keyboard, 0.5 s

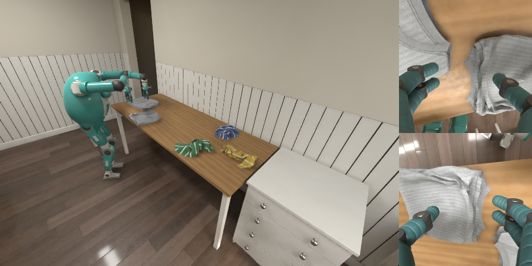R -715 674 1703, 11 99 -12, -66 16 73, 73, tips 0 -45 145, 12 44 147, -12 45 147. L -590 704 1891, 7 99 -14, 54 -16 -83, 73, tips 0 46 145, 12 -44 147, -12 -44 147. Base. Camera 1666, 2 52 85, 100 -5 0

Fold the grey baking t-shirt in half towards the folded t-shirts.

R> f63 w3 k2 q5 l2 index 0 1 0 L> d20 f46 s40 k2 e11 l2 x1 thumb 0 -1 0 middle 0 0 -1
